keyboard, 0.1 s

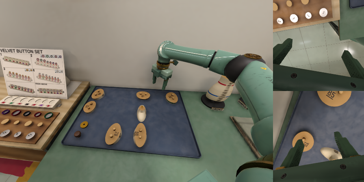R 138 390 495, -2 100 -1, 61 0 -79, 68. L -524 261 157, 0 100 -1, 88 0 -48, 110. Base. Camera 522, 0 67 75, 100 0 0

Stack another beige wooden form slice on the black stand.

B 5 10 2.8
